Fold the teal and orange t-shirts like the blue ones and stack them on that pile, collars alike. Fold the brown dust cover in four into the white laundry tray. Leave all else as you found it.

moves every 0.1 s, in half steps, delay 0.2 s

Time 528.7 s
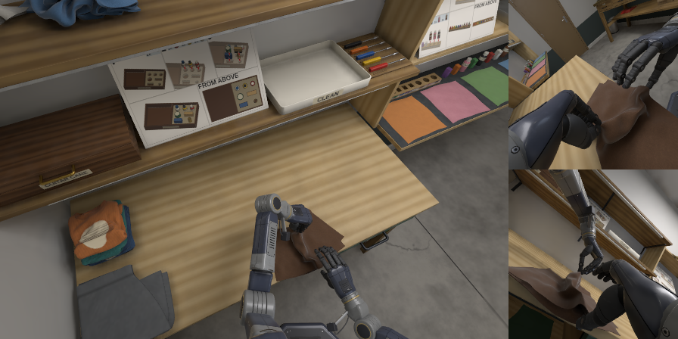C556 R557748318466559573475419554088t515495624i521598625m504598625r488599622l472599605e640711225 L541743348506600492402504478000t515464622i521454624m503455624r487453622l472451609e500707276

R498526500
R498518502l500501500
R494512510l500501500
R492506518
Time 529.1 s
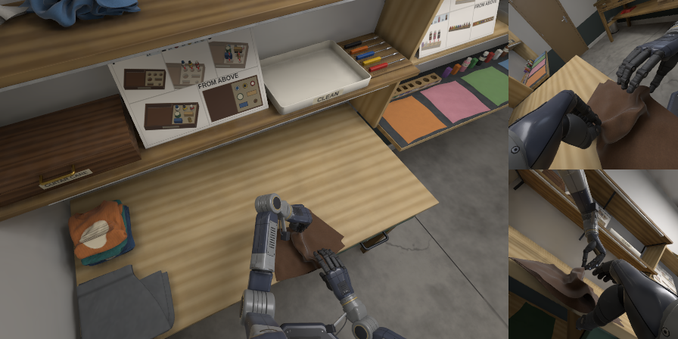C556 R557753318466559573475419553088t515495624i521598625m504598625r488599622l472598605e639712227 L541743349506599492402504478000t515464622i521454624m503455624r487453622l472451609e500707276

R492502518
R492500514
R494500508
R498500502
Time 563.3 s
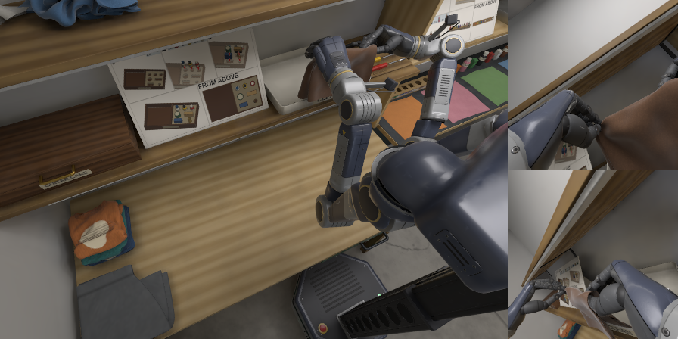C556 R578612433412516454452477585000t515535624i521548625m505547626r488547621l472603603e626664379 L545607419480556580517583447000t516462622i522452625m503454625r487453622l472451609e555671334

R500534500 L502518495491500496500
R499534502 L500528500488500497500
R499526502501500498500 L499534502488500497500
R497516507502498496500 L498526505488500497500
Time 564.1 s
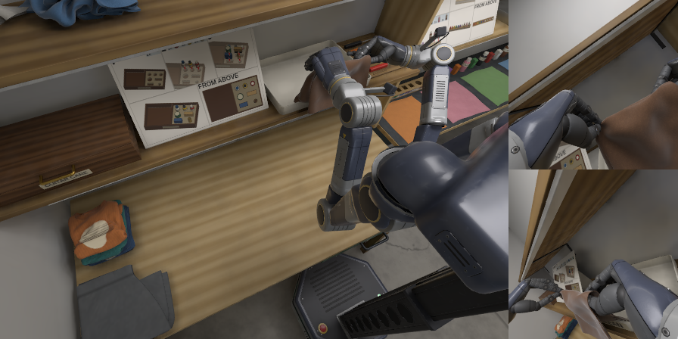C556 R577622436413517453450478584000t515535624i521548625m505547626r488547621l472603603e629667376 L545616419483567573521575437000t516462622i522452625m503454625r487453622l472451609e555672332

R485506533500498496500e483480527 L484506535490500498500
R487506529500496496500e483478527 L484506535490500498500
R488508525 L485506533491500496500
R489508524502496496500 L487506529493500497500
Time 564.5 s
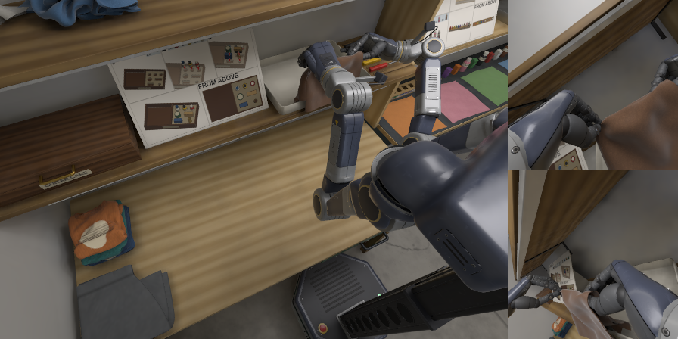C556 R573624444415520451448479582000t515535624i521548625m505547626r488547621l472603603e626663381 L541618427484572567522569431000t516462622i522452625m503454625r487453622l472451609e553669338

R489508524502496496500 L488508527492500499500
R488506525502496496500 L487508529492500499500
R488508525500496496500 L487508529493500497500
R488508525500496496500 L488508527493500497500
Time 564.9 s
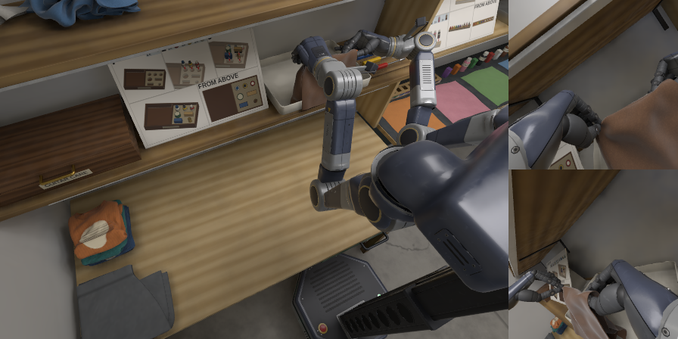C556 R571626449417522448444479580000t515535624i521548625m505547626r488547621l472603603e624659387 L538620434486577562523564426000t516462622i522452625m503454625r487453622l472451609e551666344

R489510524502496496500 L488510527492500499500
R489510524502496496500 L488510527492500499500
R489510524500494496500 L486510526493500497500
R489508524501494494500 L486510526493500497500
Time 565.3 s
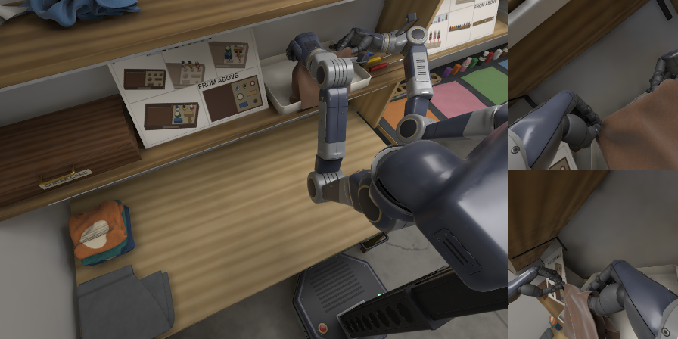C556 R568629456420525445441481578000t515535624i521548625m505547626r488547621l472603603e624655392 L535623441487581557524558422000t516462622i522452625m503454625r487453622l472451609e550663349

R489510524501494494500 L488510527495498498500
R488510521500494496500 L489510524495498498500
R490508517500496496500 L491510520494500499500
R494506513502496496500 L491508516496500500500
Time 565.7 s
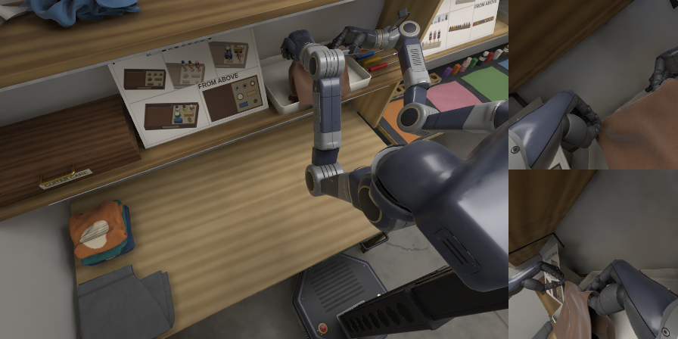C556 R566631461424528442436483575000t515535624i521548625m505547626r488547621l472603603e624650399 L532625446489584553526554420000t516462622i522452625m503454625r487453622l472451609e548660353

R497504507 L496504509496500498500
R499502502501500498500 L498500504
hold
hold
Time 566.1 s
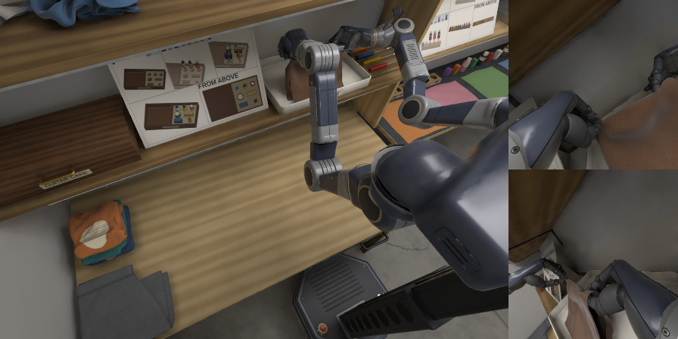C556 R564633464426530439433484573000t515535624i521548625m505547626r488547621l472603603e625646403 L531628451490587549527550418000t516462622i522452625m503454625r487453622l472451609e547657355

hold
hold
R498500499 L501502498
R498502499503498499500 L500504500
R498502499506498496500 L497506503
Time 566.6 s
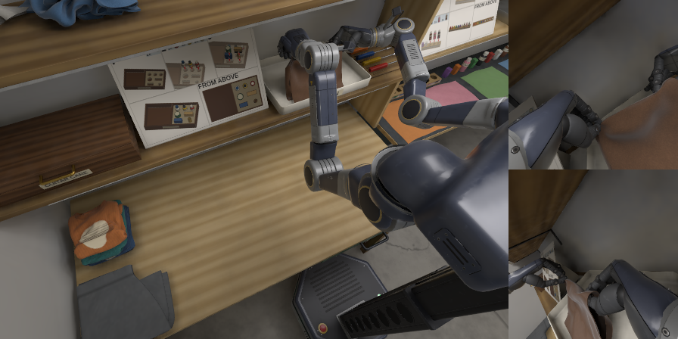C556 R564633464426530440434484573000t515535624i521548625m505547626r488547621l472603603e625646403 L531628451490586549527550418000t516462622i522452625m503454625r487453622l472451609e547657356

R497504501508500497500 L496508505
R497506501508500497500 L496510505
R497508501509498495500 L498512505
R497508501509498495500 L498510505
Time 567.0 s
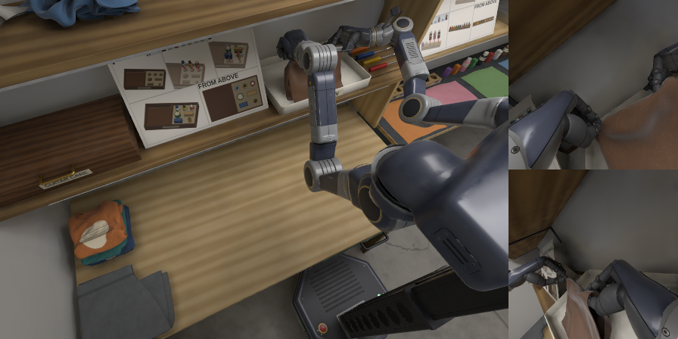C556 R563634465427534440433483572000t515535624i521548625m505547626r488547621l472603603e625645404 L530629452490586549527550418000t516462622i522452625m503454625r487453622l472451609e547658355

R497508501509498495500 L498510505
R497506501509500495500 L496512505
R497506501509500495500 L495512506
R497506501511498496500 L498510505498500499500
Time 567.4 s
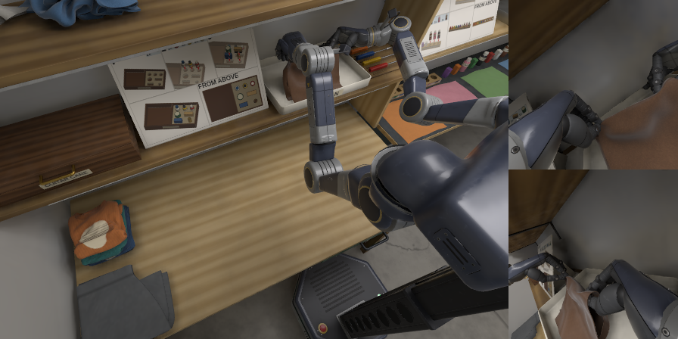C556 R563636466429540442431481570000t515535624i521548625m505547626r488547621l472603603e625644405 L529632454490587549527550418000t516462622i522452625m503454625r487453622l472451609e547658354

R497506501511498496500 L498510505
R497506501511500496500 L498512505
R498506499511500496500 L496512505499500502500
R496506498509500495500 L496512505
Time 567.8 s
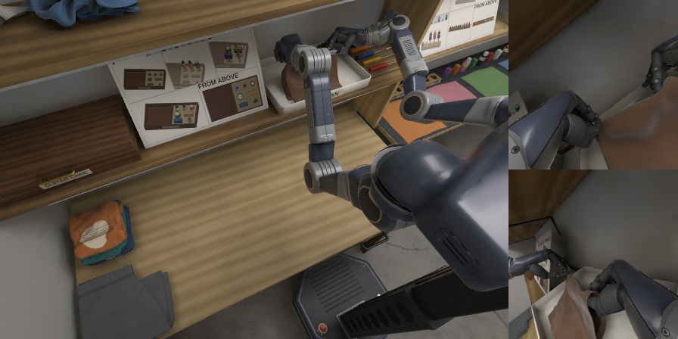C556 R562638467431546444430478568000t515536624i521548625m505547626r488547621l472603603e626644406 L528635456490587548527549417000t516462622i522452625m503454625r487453622l472451609e547658354

R496506498508500497500 L498512505500500500500
R498506499510500498500 L498512505
R498506499510500498500 L496512505
R498504499511500496500 L496512505
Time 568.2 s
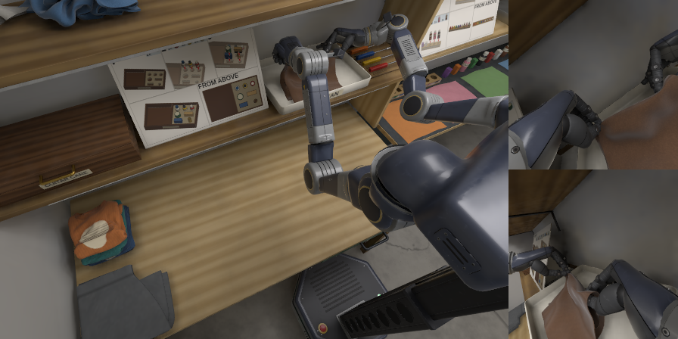C556 R561640468433552448429475566000t515536624i521548625m505547626r488547621l472603603e626644406 L527638458490587548526549417000t516462622i522452625m503454625r487453622l472451609e547659354

R498504499511500496500 L497512503498500499500
R498506499510500498500 L497514503
R496506498510500498500 L498512505
R498504499511500496500 L498512505
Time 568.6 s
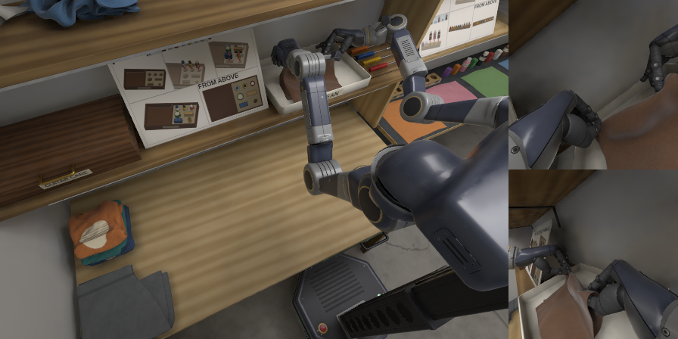C556 R561642469434558452429472564000t515536624i521548625m505547626r488547621l472603603e626644405 L526641459490588547527548416000t516462622i522452625m503454625r487453622l472451609e547659354

R498504499511500496500 L498512505
R498504499510500498500 L496514505
R498504499510500498500 L496512505
R498504499510502498500 L498512505
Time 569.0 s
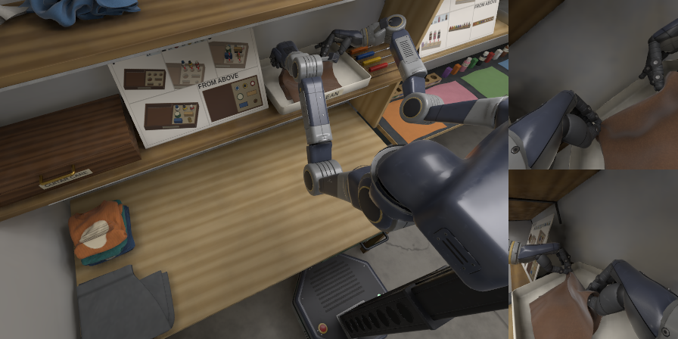C556 R560644470435563457428468562000t515536624i521548625m505547626r488547621l472603603e626645405 L525644461490588547527548416000t516462622i522452625m503454625r487453622l472451609e547659353

R498504499510502498500 L498512505
R499504497510500498500 L498510505
R501502498507500499500 L497508503
R501502498507500499500 L497506501
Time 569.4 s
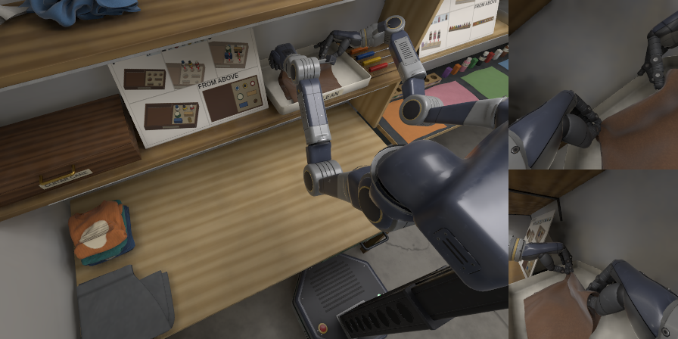C556 R559645470436567462428465560000t515536624i521548625m505547626r488547621l472603603e626646404 L525647463490588547527548416000t516462622i522452625m503454625r487453622l472451609e547659353

R501500498 L497504501
hold
hold
hold
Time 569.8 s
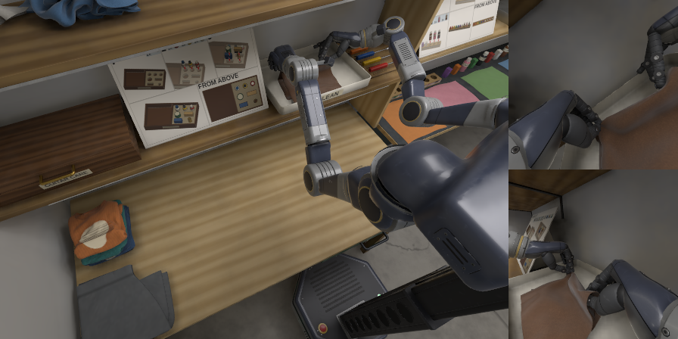C556 R559646471437569465428463558000t515536624i521548625m505547626r488547621l472603603e626646403 L524649464490588547527548416000t516462622i522452625m503454625r487453622l472451609e547659353

hold
hold
L501500498
R503496497
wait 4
R501500498
R499500502
R500500504 L499500497498500499500
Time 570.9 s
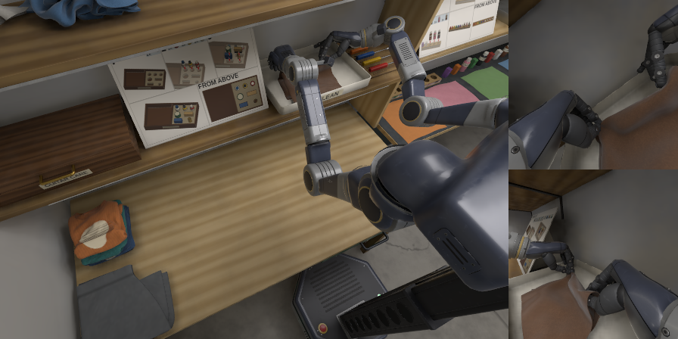C556 R559646471437569465428463558000t515536624i521548625m505547626r488547621l472603603e626646404 L524649464490588547527548416000t516462622i522452625m503454625r487453622l472451609e547659353

R499500506
R499502508
R499500508503500499500 L501500498
R499500506 L501500498
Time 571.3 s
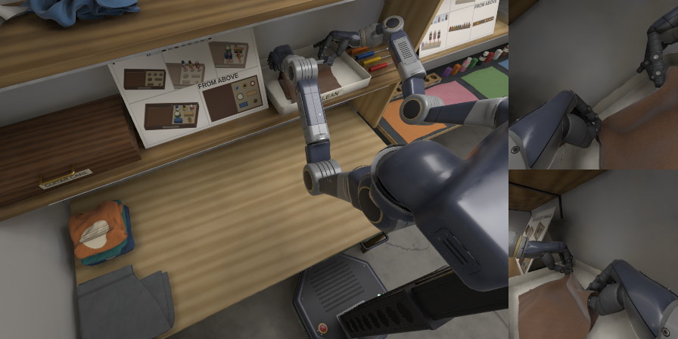C556 R559646472437569465428463558000t515536624i521548625m505547626r488547621l472603603e626645405 L524649464491588546527547416000t516462622i522452625m503454625r487453622l472451609e547659353

R499500506 L501500498
R500500504
R499500502
R500500500
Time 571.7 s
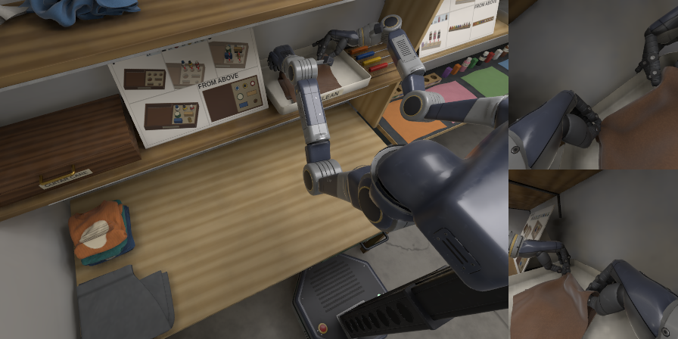C556 R558647475437570466427463558000t515536624i521548625m505547626r488547621l472603603e626643406 L524649464491588546527547416000t516462622i522452625m503454625r487453622l472451609e547659353

hold
hold
hold
hold
hold
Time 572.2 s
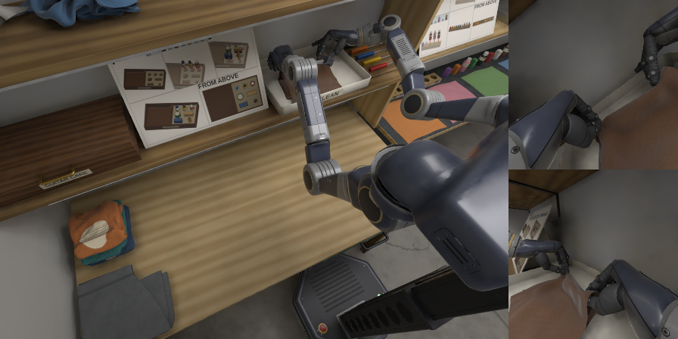C556 R558647475437570466427463558000t515536624i521548625m505547626r488547621l472603603e626642407 L524649464491588546527547416000t516462622i522452625m503454625r487453622l472451609e547659353

R501498498502500501500
R501498498504500502500
R501498498504500502500
R501498498504500502500
R501498498504502502500
R500500500504502502500
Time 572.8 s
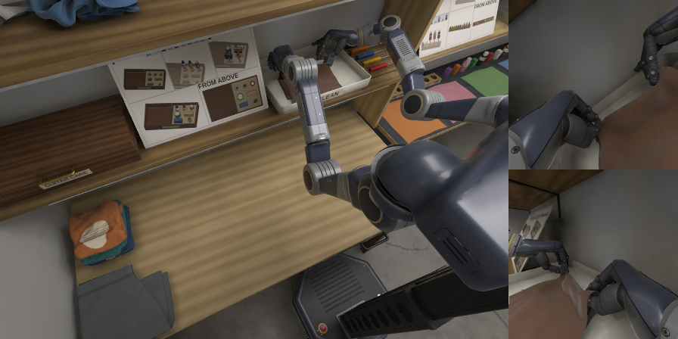C556 R558647476436570467428461557000t515536624i521548625m505547626r488547621l472603603e626642407 L524650464491588546527547416000t516462622i522452625m503454625r487453622l472451609e547659353

R500500500504500502500
R501498498504500502500
R501498498504500502500
R501500498504500502500
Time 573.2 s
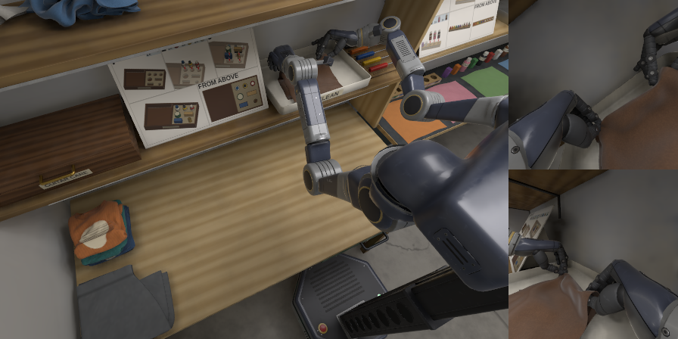C556 R558647476435570469429459556000t515536624i521548625m505547626r488547621l472603603e626643406 L524649464491588546527547416000t516462622i522452625m503454625r487453622l472451609e547659353

R501500498504500502500
R501498498504500502500
R501498498504500502500
R501498498504500502500
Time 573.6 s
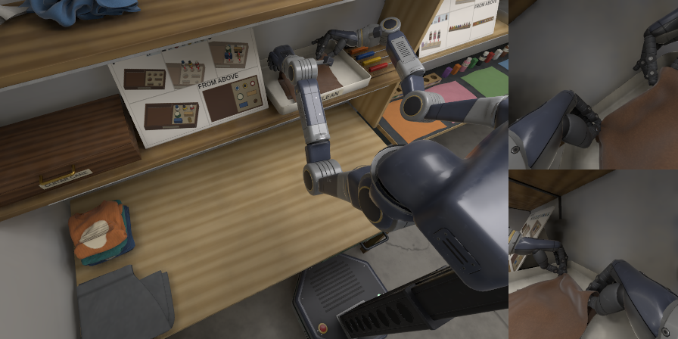C556 R557647477434570471429456555000t515536624i521548625m505547626r488547621l472603603e626643406 L524649464491588546527547416000t516462622i522452625m503454625r487453622l472451609e547659353

R501500498504500502500
R501500498504500502500
R500498500504500502500
R500498500505500502500
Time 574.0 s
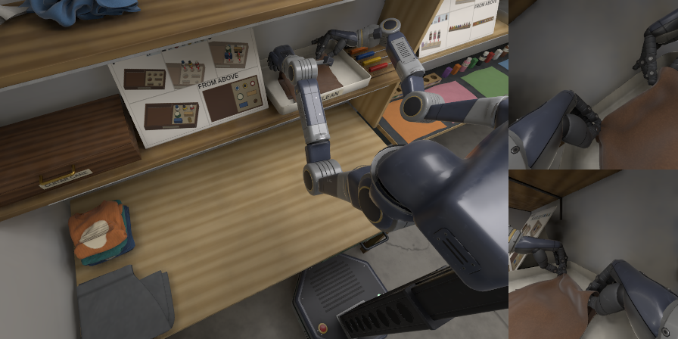C556 R557648477433570473430454554000t515536624i521548625m505547626r488547621l472603603e626644406 L524649464491588546527547416000t516462622i522452625m503454625r487453622l472451609e547659353

hold
R501498498504500502500
R501498498504500502500
R501500498504500502500
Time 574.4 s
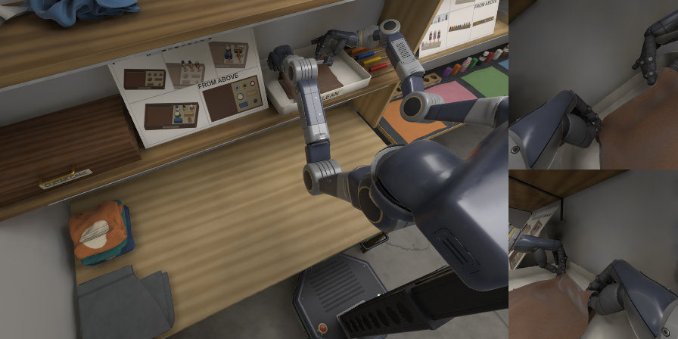C556 R557648478433570475430452553000t515536624i521548625m505547626r488547621l472603603e626644406 L524650464491588546527547416000t516462622i522452625m503454625r487453622l472451609e547659353

hold
R502498496502500501500
hold
hold
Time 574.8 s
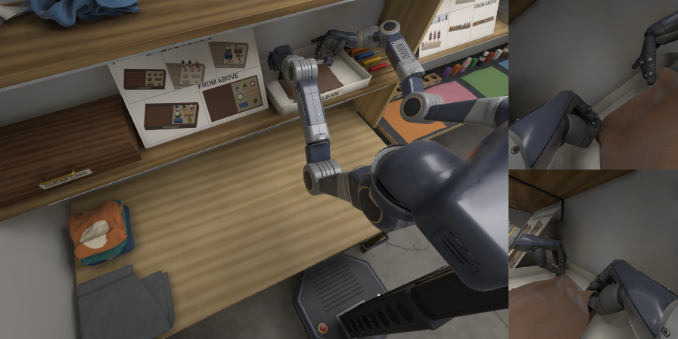C556 R557648478432569477431449552000t515536624i521548625m505547626r488547621l472603603e626644405 L524649464491588546527547416000t516462622i522452625m503454625r487453622l472451609e547659353

R501498498
Rt505536481 Lt503473487
Rt504527488i499487494m500496496r499505501l500492504 Lt502481492i498512494m502503497r500495500l499496501
Rt501508496i500504499m499511500r499514501l499482506 Lt500497499i499494500m501490500r500490500l499490501
Rt501493500i502515501m499516500r500516500l501473505 Lt499509502i498485500m500485500r499479502l500483500
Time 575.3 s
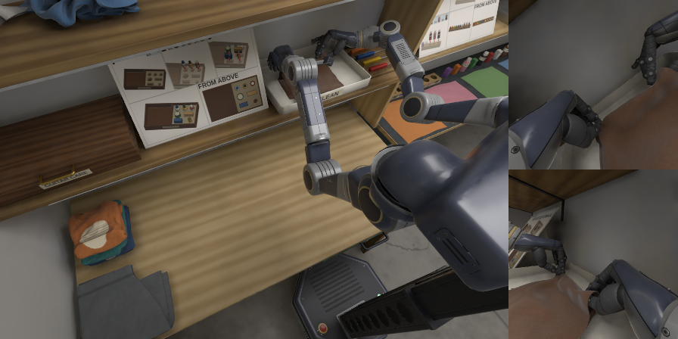C556 R557648478432569477431449552000t515536624i521548625m505547626r488547621l472603603e626644405 L524649464491588546527547416000t516462622i522452625m503454625r487453622l472451609e547659353

Rt502490501i503513500m500513500r501511500l501479503 Lt498513503i496484500m501483501r500485501l501486500
Rt501488502i502514500m500511500r501508500l500488501 Lt499513503i498486500m501487501r500492499
Rt500495501i501506500m500505500l500493500 Lt500505501i500494500m501494500r501498498l501496500
Rt500499500 Li500499500
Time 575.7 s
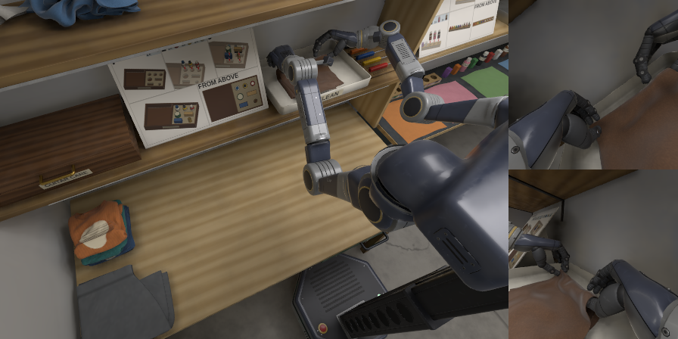C556 R557648478432569477431449552015t515532624i521561625m504562625r487563622l472576610e626644405 L524650464491588546527547416014t515468624i521439625m503439625r487435623l472435610e547659353

Lr500499500
Lt500499500
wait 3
R503498497 L501496498
R507498499 L501494498
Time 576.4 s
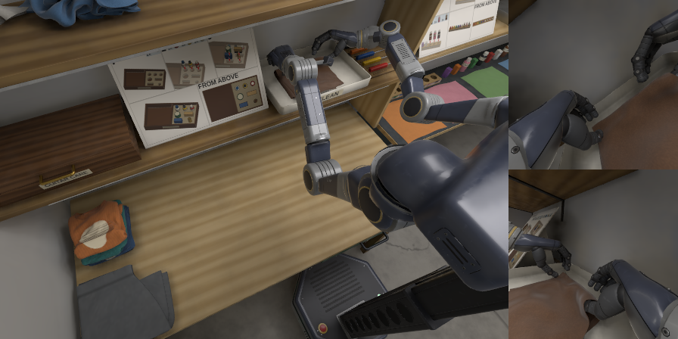C556 R557648478432569477431449551025t515527625i522567625m504567625r488567622l472569610e626644405 L524650464491588546527547416024t515473625i521434625m504433625r487433622l473431610e547659353

R510498502 L498492499
R512496503 L498488499
R514496504 L500486500497500501500
R515498505 L500484500
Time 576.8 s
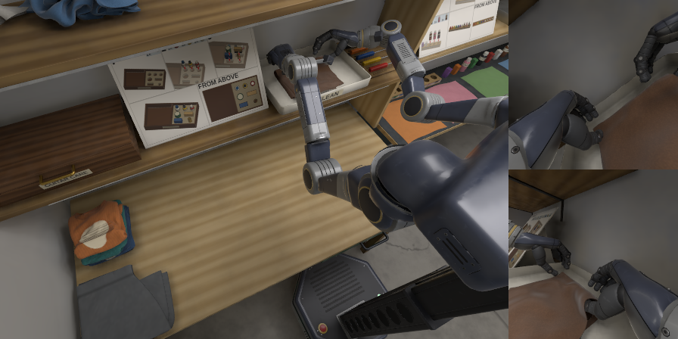C556 R559648479432569477431449551025t515527625i522567625m504567625r488567622l472569610e627644406 L523648465491588546527547416024t515473625i521434625m504433625r487433622l473431610e547658354

R516496503 L501484498502500501500
R517494501501500498500 L502484496
R517492501 L502484496
R517492501499500497500 L502484496504500502500
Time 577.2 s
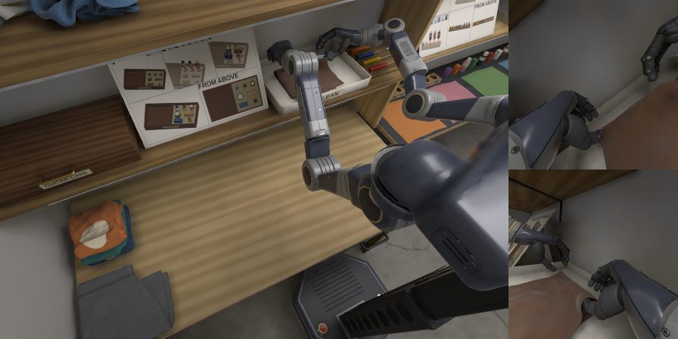C556 R562647481432569477431449551025t515527625i522567625m504567625r488567622l472569610e628643407 L523646465490588546527547416024t515473625i521434625m504433625r487433622l473431610e546657356

R517492501499500497500 L500484496
R515492500 L500486496504500500500
R513490500501500498500 L502484496
R513488500 L502486495504498502500
